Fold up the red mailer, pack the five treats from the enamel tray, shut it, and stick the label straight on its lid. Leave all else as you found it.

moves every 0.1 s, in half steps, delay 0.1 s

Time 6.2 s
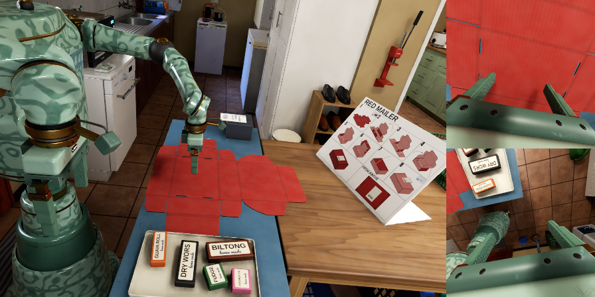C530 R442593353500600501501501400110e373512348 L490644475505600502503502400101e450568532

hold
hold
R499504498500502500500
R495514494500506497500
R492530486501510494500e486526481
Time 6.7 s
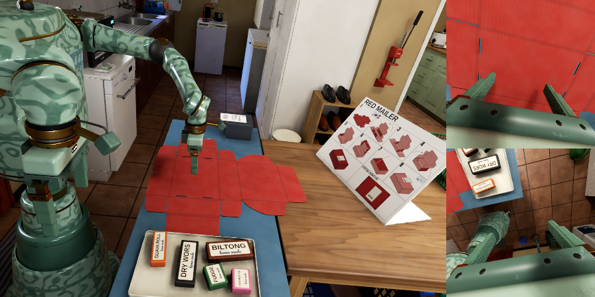C530 R441594352500600501500501400110e373513347 L490645475505600502503502400101e450568532

R490548483503514493500e481544470
R490564483504516492500e481556467
R493580493506518491500e481566464
R500592510508518487500e486578463
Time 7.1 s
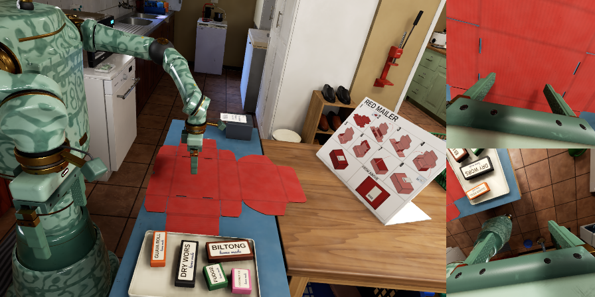C530 R440606349506600503489504401110e369525340 L490645475505600502503502400101e450568532

R506602533511514485500e494588465
R514604557514508485500e507596468
R524600584515502484500e517600473
R534590611518498480500e530600481
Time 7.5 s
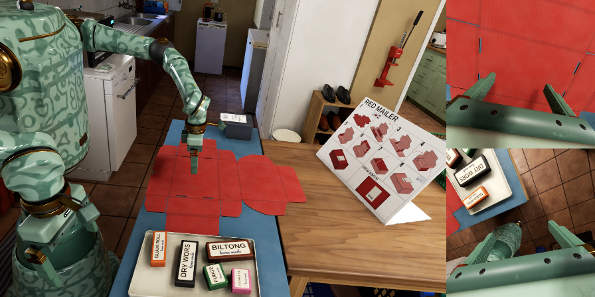C530 R442628358517598512481515403110e370546333 L490644475505600502503502400101e450568532

R537574636521492478500e546592489
R534556653524484478500e562582500
R526536659524480478500e565572505
R516518659525478480500e568558512
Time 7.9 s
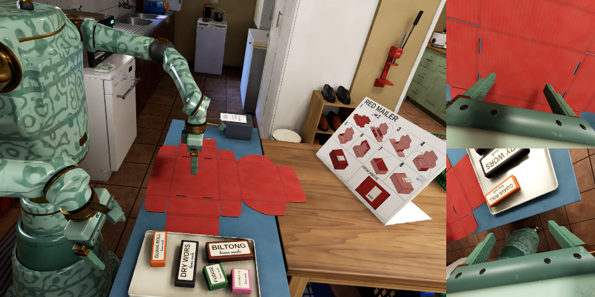C530 R450644388530591529492532406110e383565332 L490645475505600502503502400101e450568532

R505502650523476481500e568542515
R493494631521474485500e565526517
R485490612519476489500e557522521
R481488590515480489500e547512518
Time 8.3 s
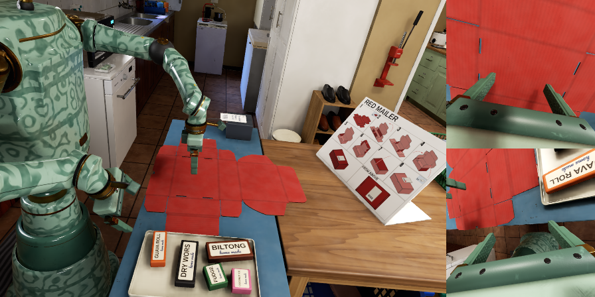C530 R450644422533579551516548414110e397573336 L490644475505600502503502400101e450568532

R480490564511484492500e535506514 L498500501
R487492539508490497500e521504509
R493496517504494499500e507502503
Re503496500
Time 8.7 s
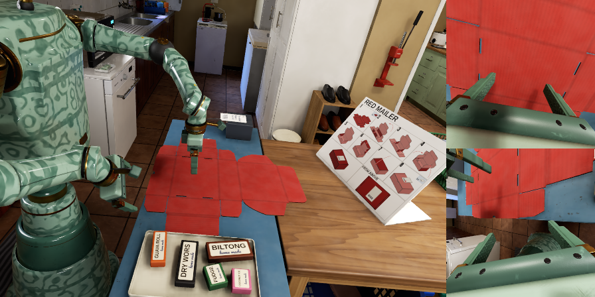C530 R447643432532575558525552418110e403574338 L490645475505600502503502400101e450568532

hold
R498500501
hold
L500510500
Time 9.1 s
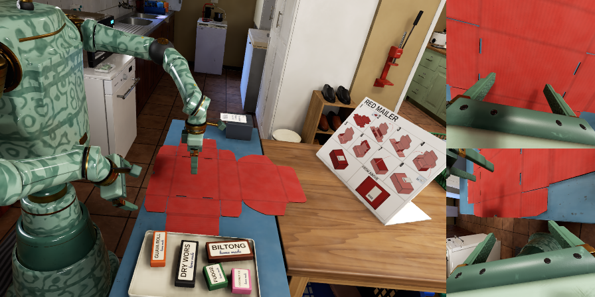C530 R447643432531575558526552419110e403573338 L490645475505600502503502400101e450568532

L500528500
L498540501
L498542501
L500534500
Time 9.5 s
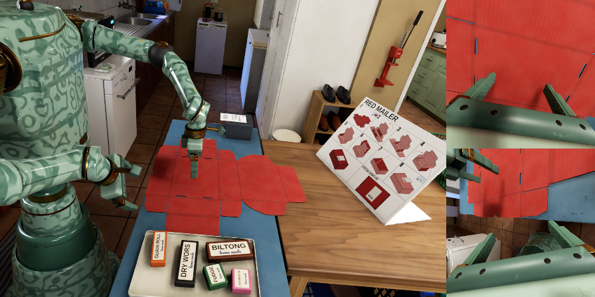C530 R447643432531575558526553419110e403573338 L490651475505600502503502400101e450573530

L499522498
L497512500
hold
hold
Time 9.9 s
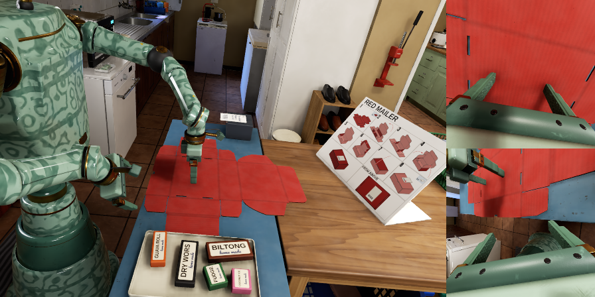C530 R447643432531575558526552419110e403573338 L490654475505600501503501400100e449575531

L498510501
L498510501502500499500
L491510501
L480508502503500500500
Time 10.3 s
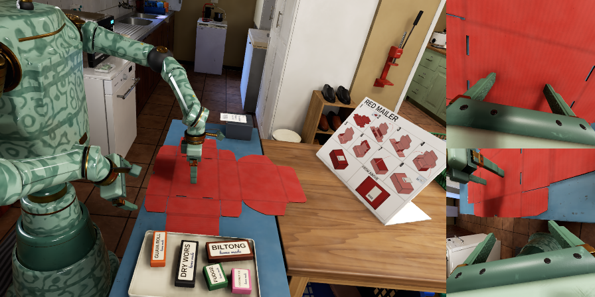C530 R447643432531575558526552419110e403573338 L490655475506600499503499400100e449575532

L464508504
L454508508
L451508508
L453508507
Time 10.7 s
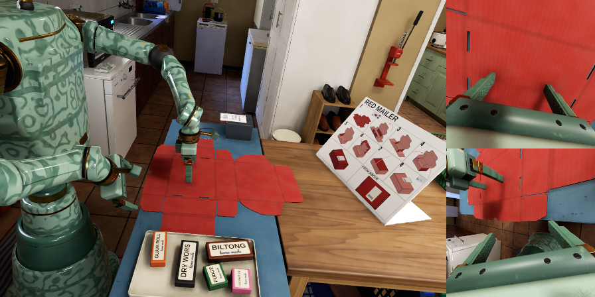C530 R447643432531575558526553419110e403573338 L483655476506600499504499400101e449573536

L461508508
L467510506
hold
L488506504
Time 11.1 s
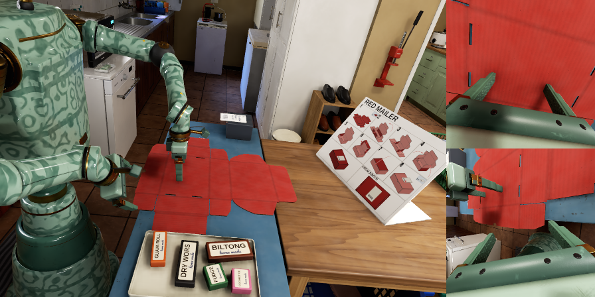C530 R447643432531575558526553419110e403573338 L477655476507600499504499400101e449572539

L492496503
L497484502
L498472501
L501470502
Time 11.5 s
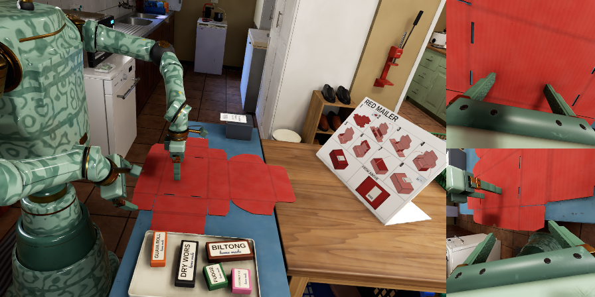C530 R447643432531575558526553419110e403573338 L476652477506600500503500400101e450570539

L519482506
L541496509500500500497
L565502515499500498500
L584502521499500496500
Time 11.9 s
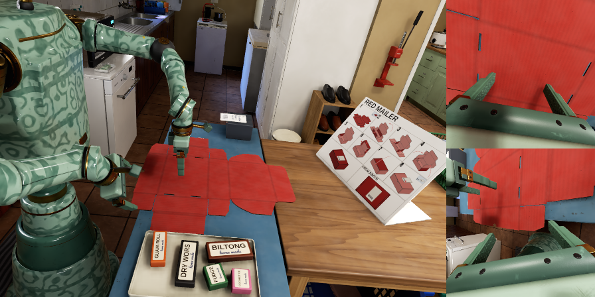C530 R447643432531575558526552419110e403573338 L483649478506600501503500400098e450570538

L590500521
L587500521499500496497
L572502517499500496500
L551500512
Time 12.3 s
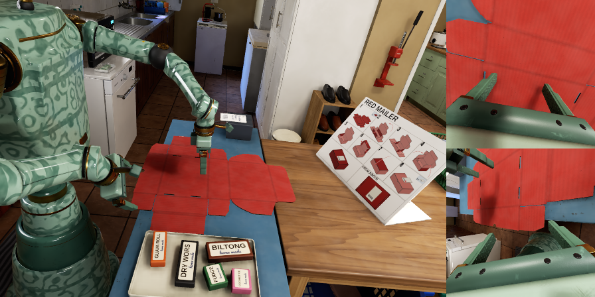C530 R447643432531575558526552419110e403573338 L502650483507600500503500400095e449574531

L526500506
hold
L501498502
hold
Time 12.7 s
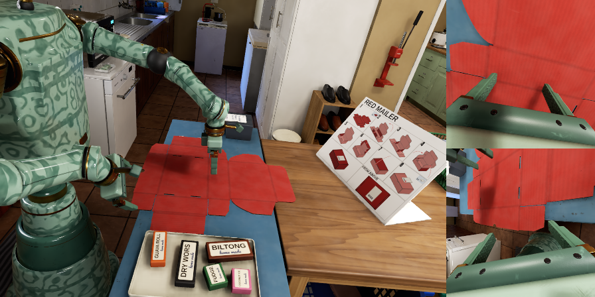C530 R447643432531575558526552419110e403573338 L506650484508600500503500400095e449575529

hold
L500500500
R496504505500500500482 L503504498
R493512515 L509514496500502500500
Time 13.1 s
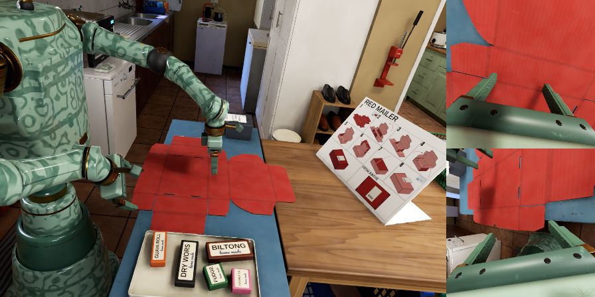C530 R447643432531575558526553419105e403574339 L507650484508600500503500400095e449576528

R488524524500502500460 L512520496500504500500
R481536536500502500463 L508522497
R477540544499502498460 L503518498
R476542545499502498463 L500512500
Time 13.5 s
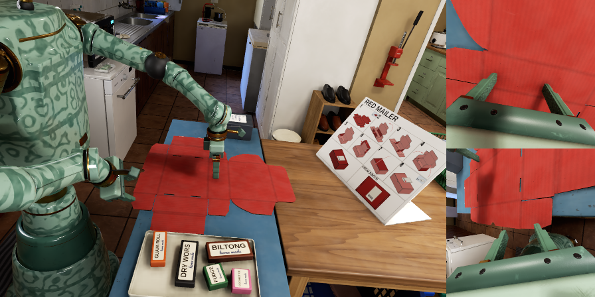C530 R443650440532575558525552418026e408582343 L509654483508600500501500400094e448579523

R483544542500500500474 L498510501
R495546541500500500500
R504540536 L498510501
R509530526
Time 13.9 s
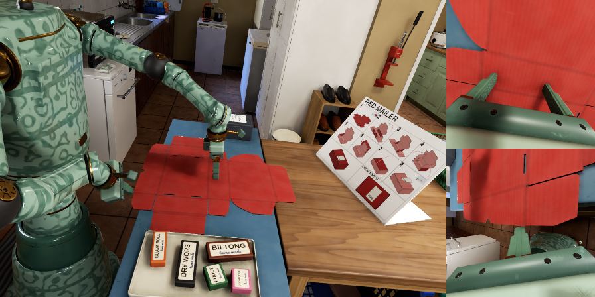C530 R442660449533575558525552418000e412593350 L509655483508600499501499400095e448579524

R511506512500500503500
R511476505500500507500
R511446502500500510500
R517422500501500514500e531438492
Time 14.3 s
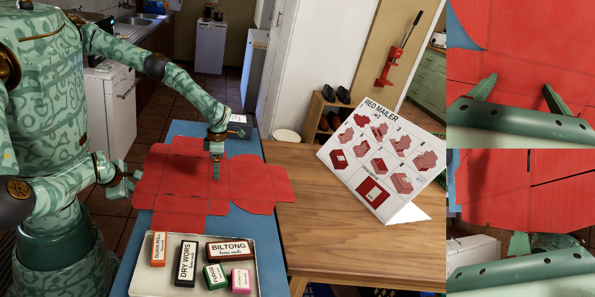C530 R444656451529576558522553418000e416591351 L509655483509600499502499400095e448579523

R526410501500500517500e538426495
R533408501498502518500e536424499
R538410502500502517500e530428503
R547414503500500517500e527430507
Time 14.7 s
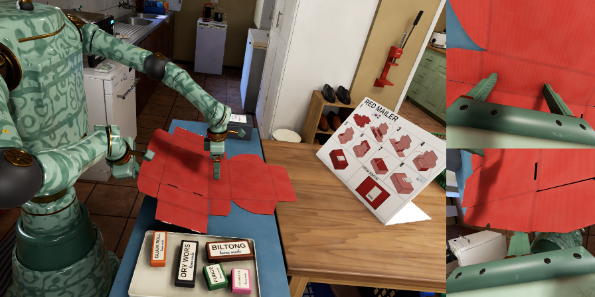C530 R449636450519580557514556418000e423574350 L509654483509600499502499400095e448579523

R554418503500500517500e528438514
R563424501499500516500e526446516
R561436503499500513500e524460520
R552454504501500509500e518472514
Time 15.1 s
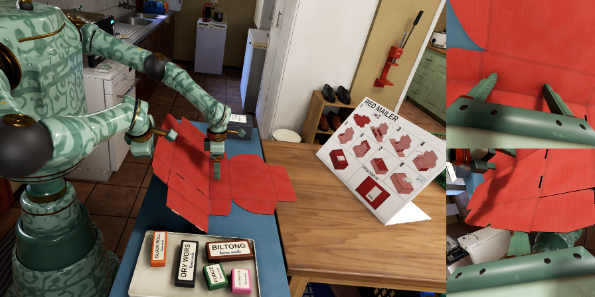C530 R461618451508582557507557418000e428563353 L510654483509600499502499400095e448579523

R527482503e509490509
R494514502500502497500
R466546500500502490500
R447572499499500486500
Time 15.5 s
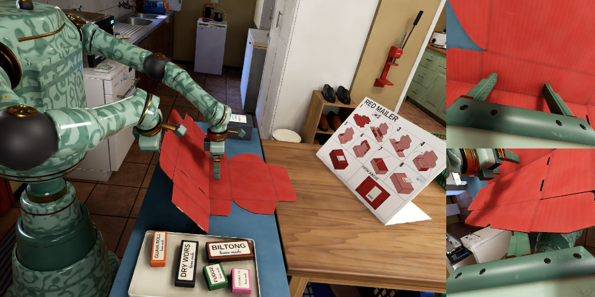C530 R459621451510581557508557418000e427563353 L509654483509600499502499400095e448579523

R443584499500500483500
R447590499500500480500
R454594498500500480500
R463596497500498480500
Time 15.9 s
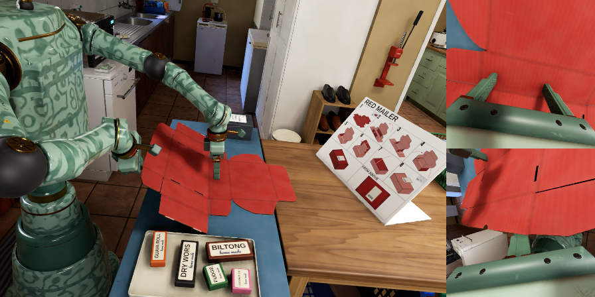C530 R448641451521579557516555418000e422578351 L509655483509600499502499400095e448579523

R468574486500498483500
R469534471500500490500
R475498459
R488476452
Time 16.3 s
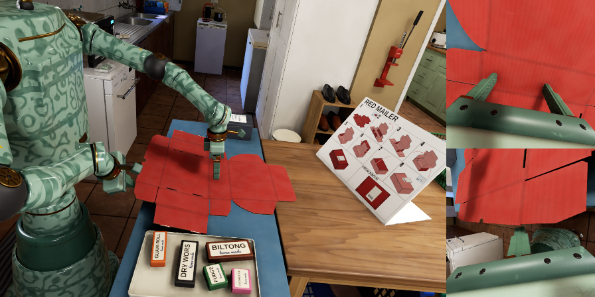C530 R441650445527577558521554418000e412584346 L509655483509600499502499400095e448579523

R500458438 L496496501
R509442417 L491470501e508472521
R529434414 L483448517502518499500
R561436431 L467446546498544497500
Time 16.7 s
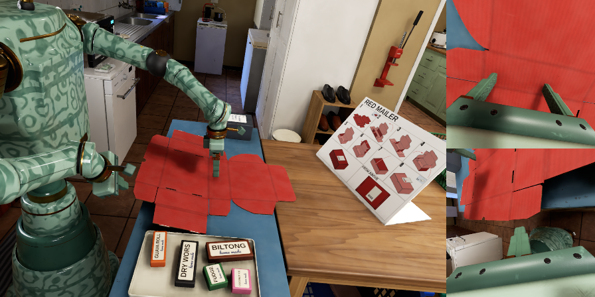C530 R443639428527577558521554418000e398570336 L507649484509600500496500400095e449574530

R594450456502502499510 L456460569493564497497
R615470478503504498500 L453478578493574497500
R625492491505506496517e565496525 L452488577493576497500
R626510500506506495500e577504535 L451490575493576497500
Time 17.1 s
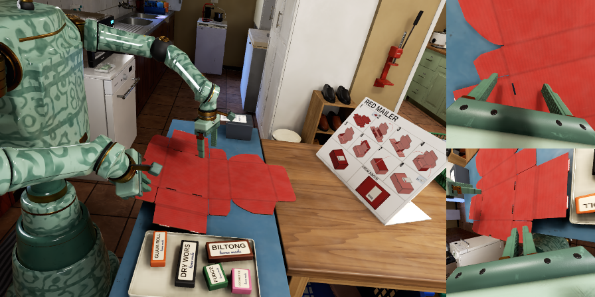C530 R467632422530575559519556419022e405566338 L498643500511599490446497416092e445571558

R626518507507508493512 L447490578493576497500
R626520510507510493500 L449492579493578497500
R625520513507510493508 L452498577493578497497
R625522516507508493500 L454508573492576496500
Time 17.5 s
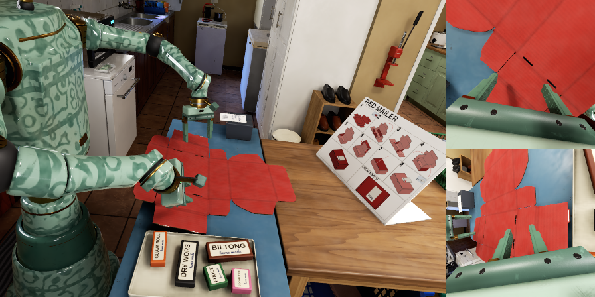C530 R495636424536570561517560422042e421571348 L487641517506598480408497460089e434573578

R624524521507508493504 L460526561492566496500
R623522527509510491500 L472548543494550495500
R620524529509510491503 L484554526495530496500
R612528532507510493500 L494544512
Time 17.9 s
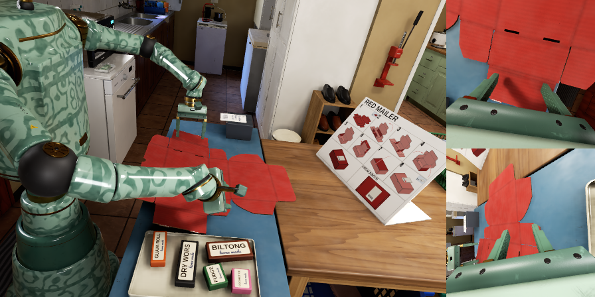C530 R522641430543564564516564425049e435584367 L481650527501597474400500498089e426579585

R583530529505508494500 L497532502500502500500e504508495
R538530522 L497522500e504504495
R511522512 L497512500
R502510506
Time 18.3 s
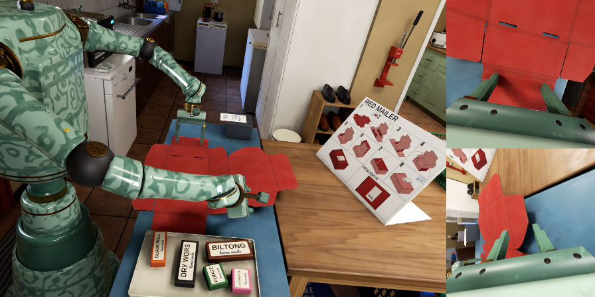C530 R533647434547561564515566426049e441590382 L481654528501597474400501499088e426580584

hold
hold
hold
R503504508
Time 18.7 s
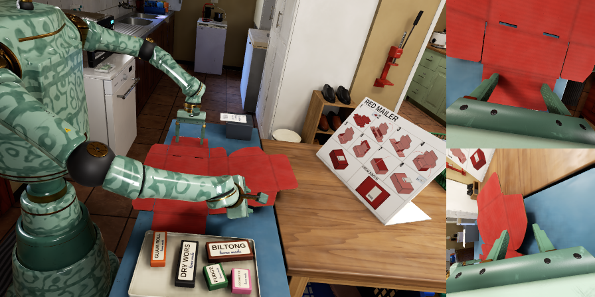C530 R533647435547561564515566426049e441591382 L481654528501597474400501499088e426580584

R507508517
R510512527
R511510532500498500476
R505490516499498496500
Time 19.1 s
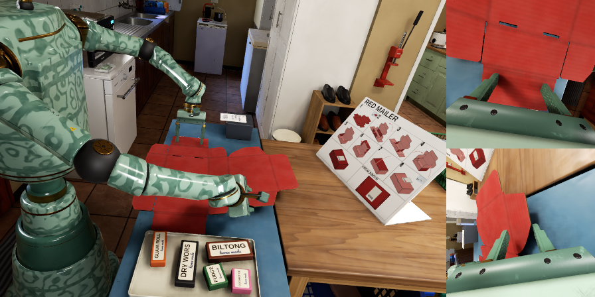C530 R535649439546561564516566426033e443592389 L481654528501597474400501499088e426580584

R494470502499500488476e493484453
R489462498501500484500
R487464499501500484495
R488468504501500487495
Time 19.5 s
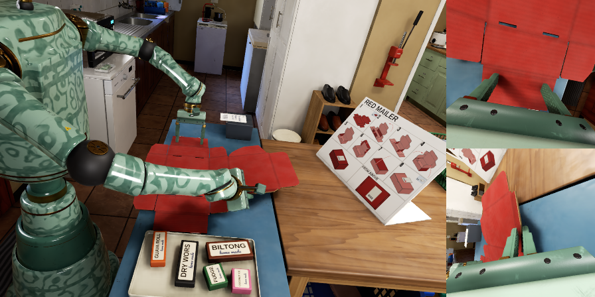C530 R533642441552556564522564427005e440589379 L481654527501597474400501499088e426580584

R491478501499500491500
R497490500
R496494498498498497500
R484484499495490494500
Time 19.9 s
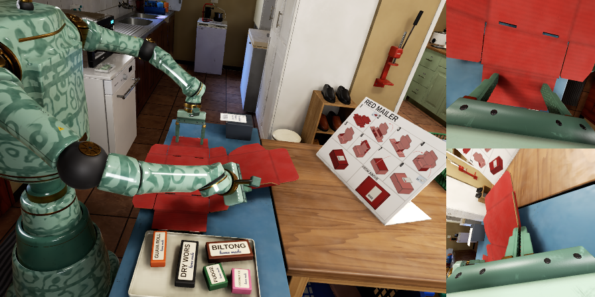C530 R532639441555553564525563426003e439587376 L481654527501597474400501500088e426580584

R468472501491480487500
R446460500482466478500
R426456497478454469500
R419464494480448462500e459498443
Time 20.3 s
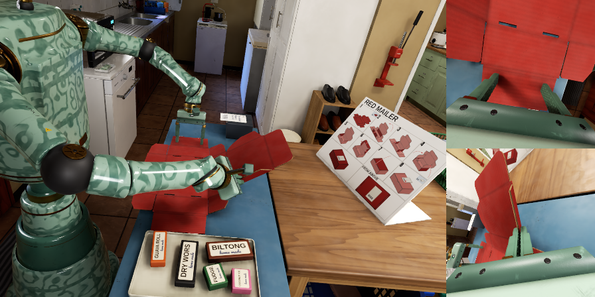C530 R521631440548552570551548429003e434584365 L481654527501597474400501500089e426580584

R419474494481444457500
R425486495478444452495
R430494496472448448500
R436502497467454447500
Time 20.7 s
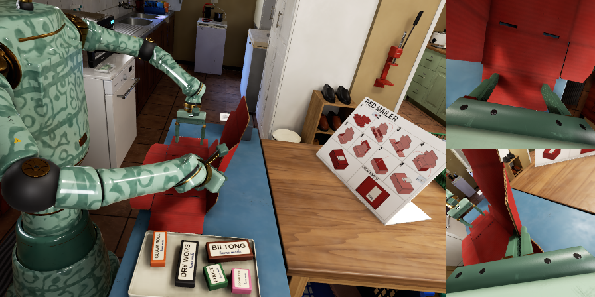C530 R505626438538549578586511451003e424587356 L481654527501597474400501500089e426580584

R442510495461460447500
R446516497461466442500
R450520499464470437500
R450524499474476433500
